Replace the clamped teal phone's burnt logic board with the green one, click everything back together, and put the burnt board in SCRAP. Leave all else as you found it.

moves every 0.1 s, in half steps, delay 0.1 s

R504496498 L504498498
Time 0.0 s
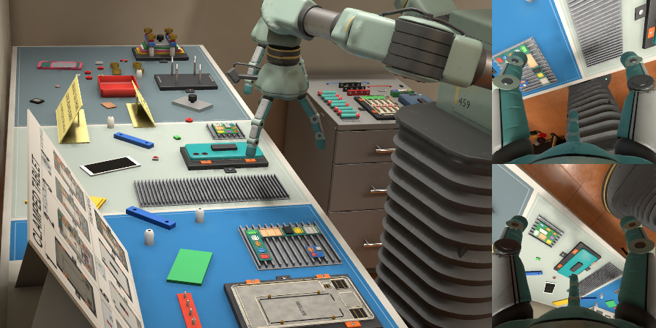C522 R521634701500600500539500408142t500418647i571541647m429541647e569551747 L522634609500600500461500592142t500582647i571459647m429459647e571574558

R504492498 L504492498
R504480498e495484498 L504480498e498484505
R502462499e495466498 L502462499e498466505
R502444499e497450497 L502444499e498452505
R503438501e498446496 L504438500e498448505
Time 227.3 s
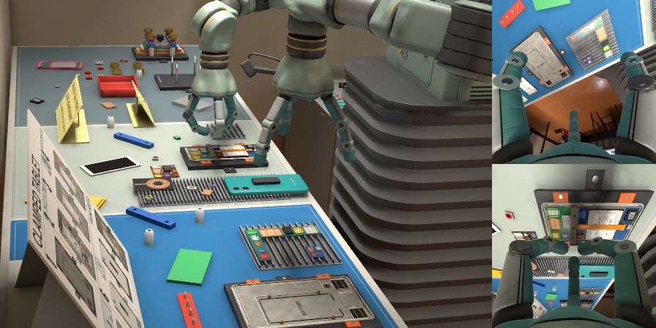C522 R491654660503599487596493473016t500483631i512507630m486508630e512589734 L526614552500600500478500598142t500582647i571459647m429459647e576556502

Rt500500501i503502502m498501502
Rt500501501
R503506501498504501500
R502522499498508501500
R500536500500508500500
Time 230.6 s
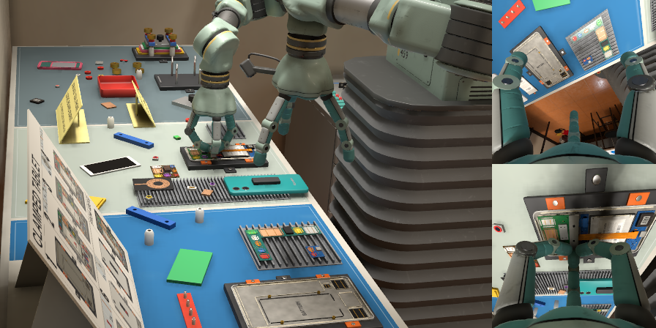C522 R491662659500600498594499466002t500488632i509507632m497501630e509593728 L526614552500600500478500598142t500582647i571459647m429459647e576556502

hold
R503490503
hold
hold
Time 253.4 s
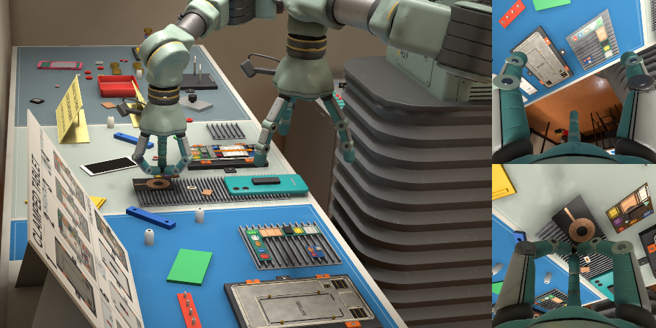C522 R468658620500600500582500557011t500487633i512507632m489507632e499584683 L526614551500600500478500598142t500582647i571459647m429459647e576556502

R547498615500522500500
R546498613499522498500
R544498607499522498500
R538498593502524499500
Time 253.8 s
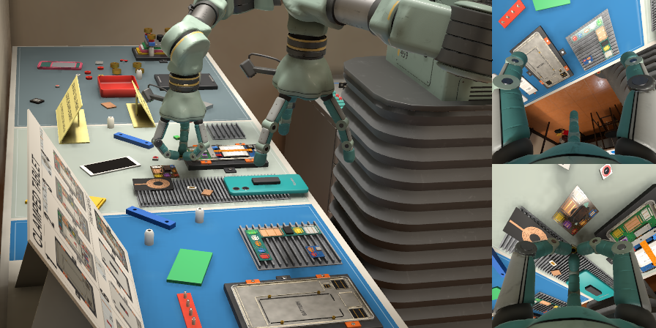C522 R477658641499600500589501545011t500487633i512507632m489507632e500583706 L526614551500600500478500598142t500582647i571459647m429459647e576556502

R532498573502524499500
R521504547502522499500
R512510530500520500500
R505518513500516500500
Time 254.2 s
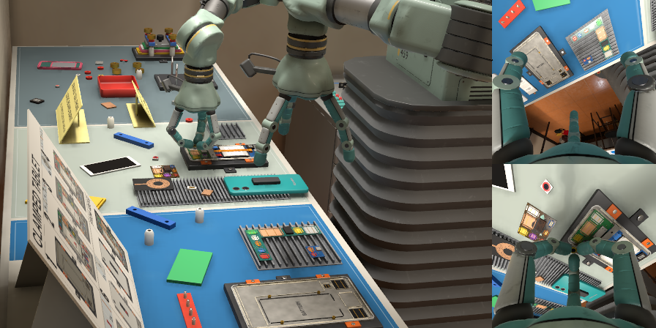C522 R482659655500600500595500531011t500487633i512507632m489507632e504583720 L526614552500600500478500598142t500582647i571459647m429459647e576556502

R504520505500510500500
R503514501
hold
hold
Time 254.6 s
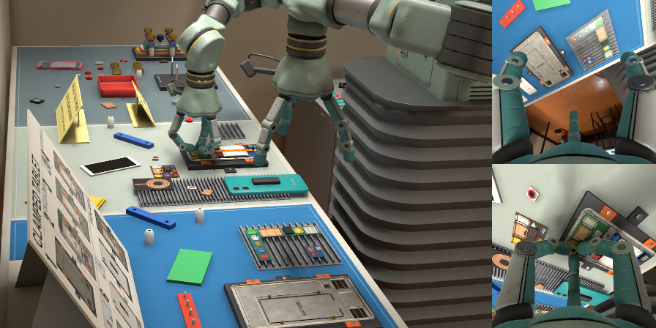C522 R483662657500600500597500524011t500487633i512507632m489507632e505586722 L526614552500600500478500598142t500582647i571459647m429459647e576556502

hold
hold
hold
R499498498
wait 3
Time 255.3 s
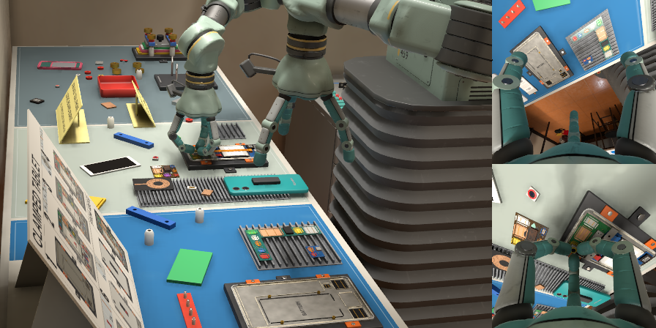C522 R483662656500600500597500524011t500487633i512507632m489507632e505586721 L526614552500600500478500598142t500582647i571459647m429459647e576556502

R502504499
R502508499500502500500
R500510500
R501508502
R503510501
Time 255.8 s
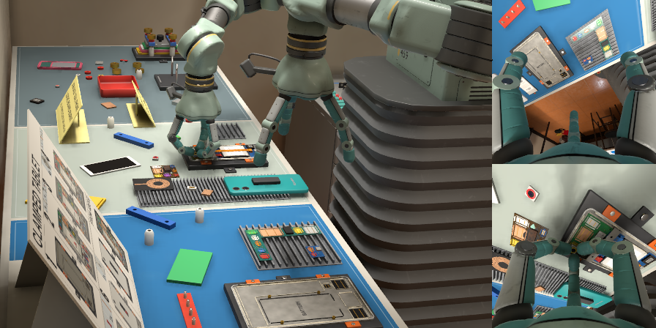C522 R483664656500600500597500523011t500487633i512507632m489507632e505587721 L526614552500600500478500598142t500582647i571459647m429459647e576556502

R503512503
R505516502
R506520504
R506520504t500506496m508495495
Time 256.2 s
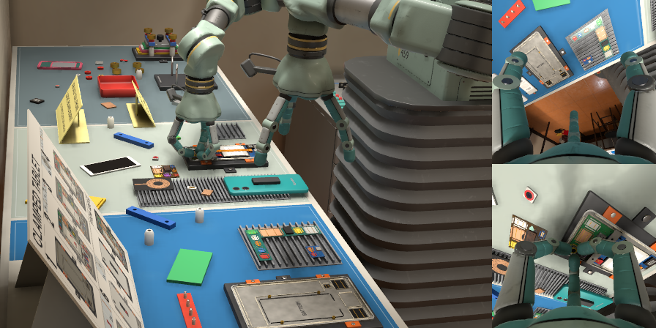C522 R483665656499600500597501523011t500487632i512507632m489507632e505588721 L527614552500600500478500598142t500582647i571459647m429459647e576556502

hold
hold
R503506501
R502496499t500505498i493496496m507496496
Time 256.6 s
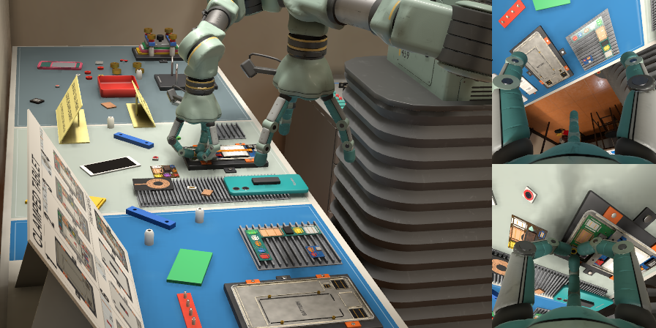C522 R483665656499600500597501523011t500487631i512507631m489507631e505588721 L526614551500600500478500598142t500582647i571459647m429459647e576556502

R502494499t500502499i498499499m502499499
R502494499t500500499i500500499m500500499
R502488499i500500499
R502480499
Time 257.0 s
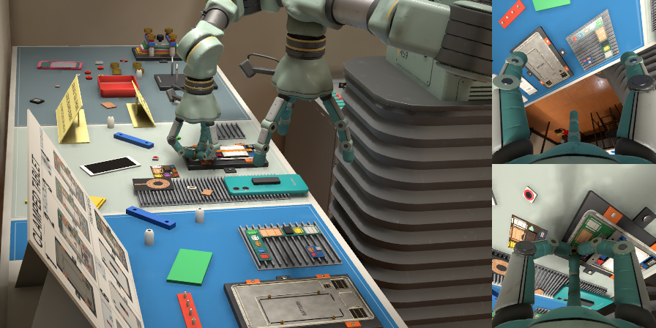C522 R483665656500600500597500523011t500487631i513508632m489507631e505588721 L526614552500600500478500598142t500582647i571459647m429459647e576556502

R503472501i499499500
R503466503t500498501i501500501m498501501
R503454503
R503448503t500498502m498501502
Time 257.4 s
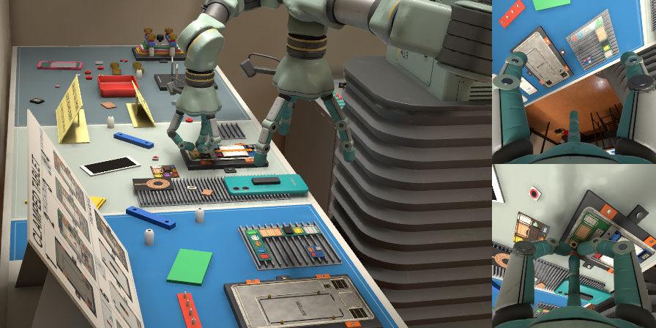C522 R483660656500600500597500523012t500486631i513507632m488507631e505585721 L526614551500600500478500598142t500582647i571459647m429459647e576556502

R503460501t500498501
Rm499500501
R503494501m499500500
hold
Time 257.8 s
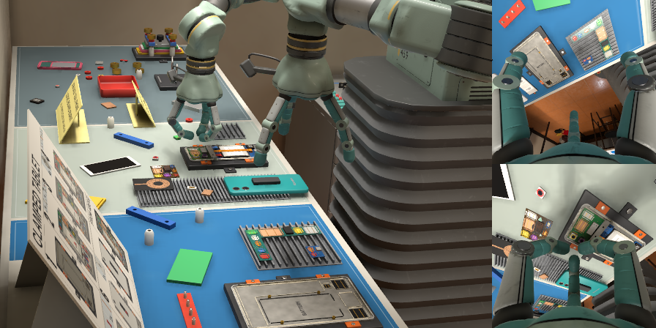C522 R483654656500600500597500523015t500484632i513508632m486508633e505581722 L526614552500600500478500598142t500582647i571459647m429459647e576556502

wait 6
R501500497500508500500t500499500i502501500m499501500
R501500491500520500500
R502500473500530500500
R501500454500536500500
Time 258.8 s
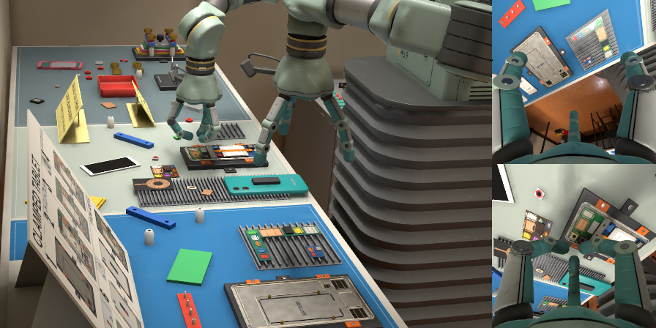C522 R483655655500600500599500516018t500483632i515508632m486509633e505582721 L526614552500600500478500598142t500582647i571459647m429459647e576556502

R501500424500538500500
R500498403500538500500
R500498388500538500500
R500498388498538501500
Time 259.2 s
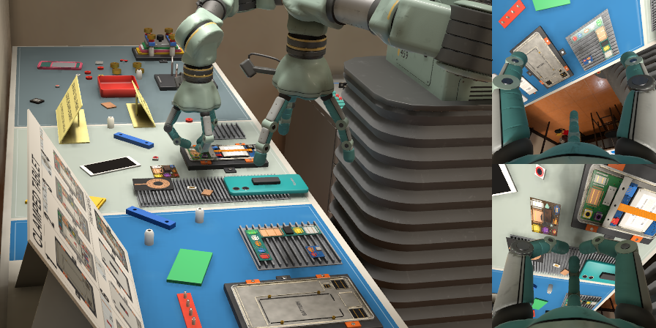C522 R482655641500600500600500492018t500483632i515509632m485509633e501584711 L526614552500600500478500598142t500582647i571459647m429459647e576556502

R502498400498540501500
R503498417498540501500
R502496445500540500500
R501498470501536502500
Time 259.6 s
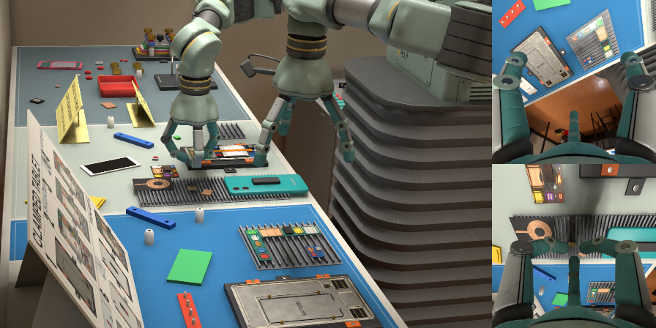C522 R482655623500600500595499468018t500483632i515509632m485509633e499587693 L526614551500600500478500598142t500582647i571459647m429459647e576556502

R500502489501528502500
R503506497498518501500
hold
hold
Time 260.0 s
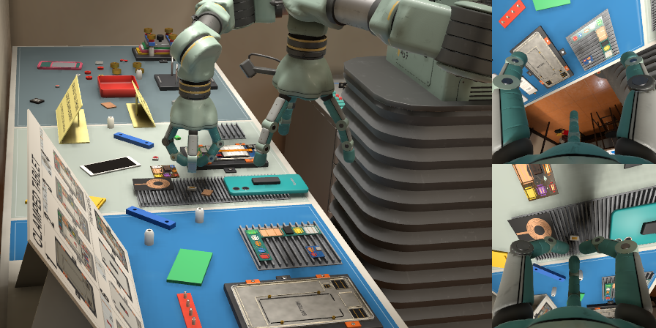C522 R482656620500600500588500452018t500483632i515509632m485509633e499589688 L526614551500600500478500598142t500582647i571459647m429459647e576556502

R501498502
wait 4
R502498504
hold
hold
R502498504
hold
hold
hold
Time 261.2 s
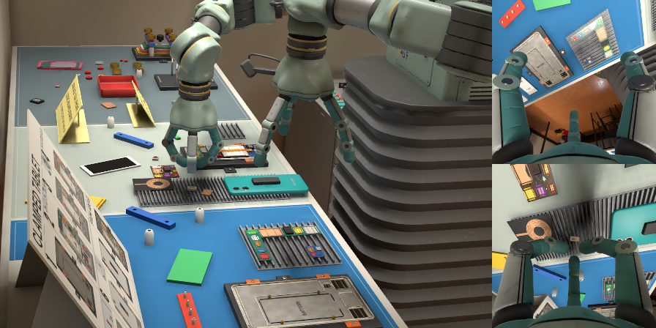C522 R482656621500600500588500452018t500483632i515509632m485509633e499589689 L526614551500600500478500598142t500582647i571459647m429459647e576556502

R503514503500502500500
R503530503500506500500
R505544502
R503544503500506500500
R503536503
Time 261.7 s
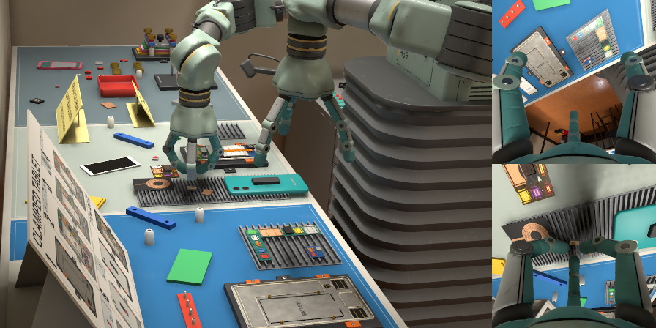C522 R482661621500600500587500450018t500483632i515509632m485509633e500592689 L526614551500600500478500598142t500582647i571459647m429459647e576556502

R502524504
hold
R503502501
hold
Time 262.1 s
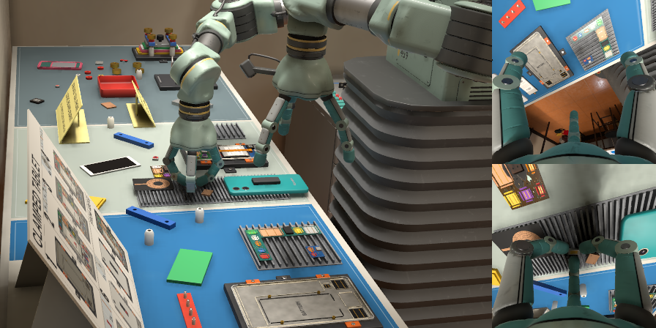C522 R482666621500600500586500449018t500483632i515509632m485509633e500596688 L526614551500600500478500598142t500582647i571459647m429459647e576556502

Rt500505500i496498500m504497500
R502498504
Rt500505500m504497500
Rt500500499i499499500m501499499
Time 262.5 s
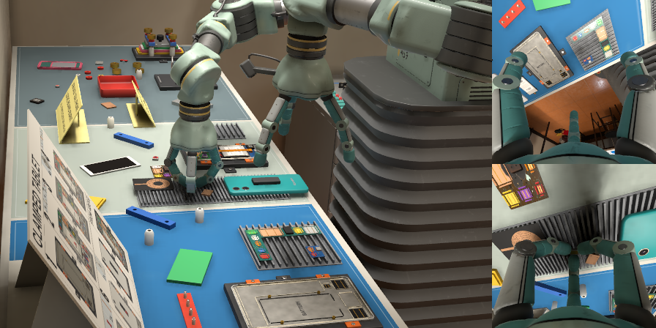C522 R482667621500600500586500449012t500487632i512507632m488507633e501596688 L526614551500600500478500598142t500582647i571459647m429459647e576556502

Rt500502498i496497497m505498497
Rt500505496i492495494m508496494
Rt500506496i491495493m509496493
hold
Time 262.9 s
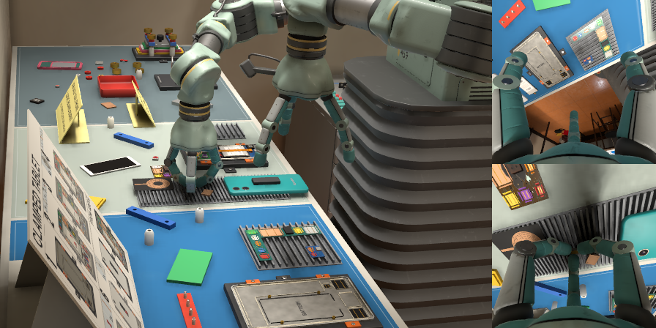C522 R482667621500600500586500449011t500487632i513507633m488506633e501596688 L526614551500600500478500598142t500582647i571459647m429459647e576556502

Rm509496494
hold
R501492502
R501486502
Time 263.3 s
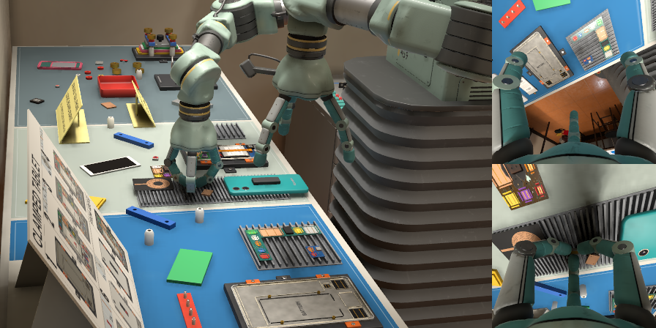C522 R482667621500600500586500449011t500487632i513507633m488506633e501596688 L526614551500600500478500598142t500582647i571459647m429459647e576556502

R503474501
R503464501
R501464502
hold
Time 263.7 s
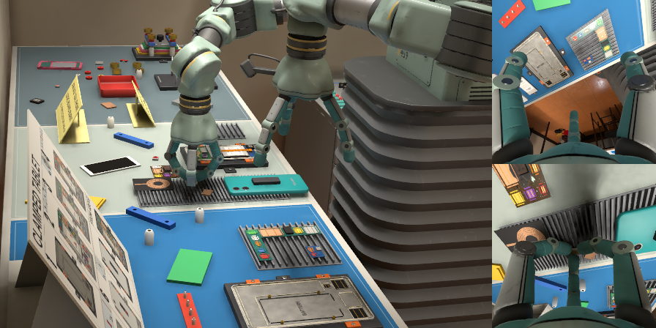C522 R482662621500600500586500449011t500487632i513507633m488506633e500594688 L526614551500600500478500598142t500582647i571459647m429459647e576556502

R502490504
hold
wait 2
R502492504500498500500
R502486510500494500500
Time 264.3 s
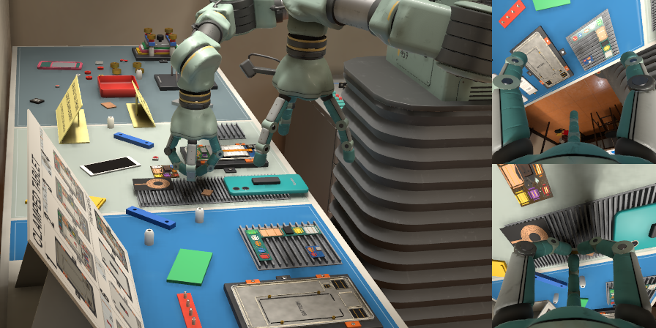C522 R482661621500600500586500449011t500487632i513507633m488506633e500592689 L526614551500600500478500598142t500582647i571459647m429459647e576556502

R502484525500492500500
R501488545500490500500
R497494572500490500500
R496496597500488500500
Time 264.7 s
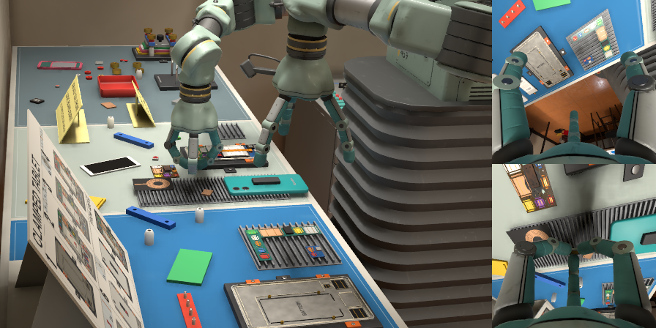C522 R482659626500600500588500453011t500487632i513507633m488506633e500590692 L526614551500600500478500598142t500582647i571459647m429459647e576556502

R495498616500488500500
R495498627500488500500
R496498629500488500500
R495496625500488500500t500506497i490495492
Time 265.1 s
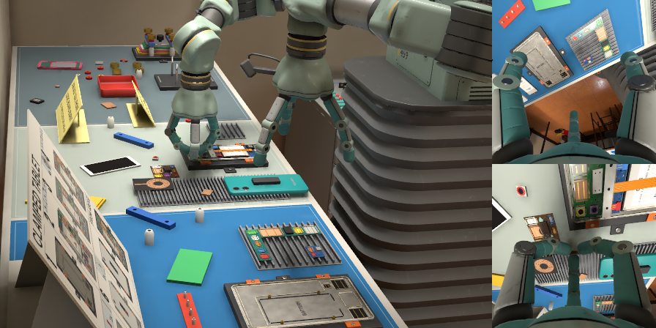C522 R481659646500600500592500460011t500487632i513507633m488506633e502589710 L526614552500600500478500598142t500582647i571459647m429459647e576556502

R497496609500488500500
R497498590500490500500
R500504563500490500500
R501510539502490499500
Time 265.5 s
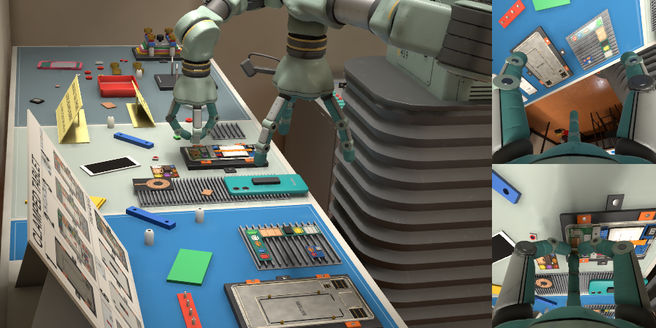C522 R480658665500600500594500467011t500487632i513507632m488506633e508587728 L526614552500600500478500598142t500582647i571459647m429459647e576556502

R500518517502490499500
R500522506
hold
R502506499
